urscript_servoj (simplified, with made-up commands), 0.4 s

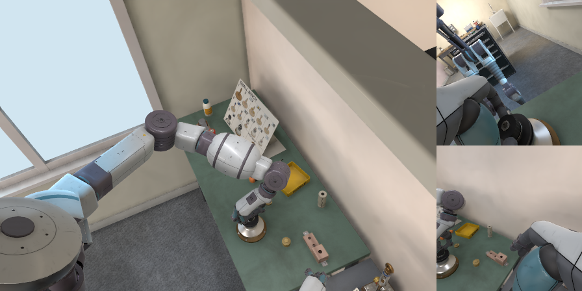R joints 48 57 -22 125 73 -70 40, 595 -194 316, -12 45 -88, 97 26 0, 119, tips 21 -14 152, 30 130 154, 6 130 155. L joints 95 36 -97 84 111 -99 -131, 623 180 106, -2 -1 -100, 100 3 -2, 20, tips 24 -30 134, 25 -84 135, 9 -56 79. Torso joints 514. Camera 399 -511 1438, 15 62 -77, 90 -40 -15
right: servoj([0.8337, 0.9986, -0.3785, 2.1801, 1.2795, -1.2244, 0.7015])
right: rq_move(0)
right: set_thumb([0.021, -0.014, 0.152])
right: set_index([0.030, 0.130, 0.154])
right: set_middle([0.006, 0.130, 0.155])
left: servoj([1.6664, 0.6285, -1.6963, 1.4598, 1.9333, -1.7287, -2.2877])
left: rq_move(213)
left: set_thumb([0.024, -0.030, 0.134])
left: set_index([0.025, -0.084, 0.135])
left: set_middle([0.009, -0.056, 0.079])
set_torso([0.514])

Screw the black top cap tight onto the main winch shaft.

right: servoj([0.8343, 0.9993, -0.3766, 2.1816, 1.2803, -1.2240, 0.7024])
left: servoj([1.7706, 0.5545, -1.8652, 1.5687, 1.7214, -1.8273, -2.7398])
left: rq_move(244)
left: set_thumb([0.025, -0.037, 0.131])
left: set_index([0.026, -0.077, 0.132])
left: set_middle([0.009, -0.055, 0.079])
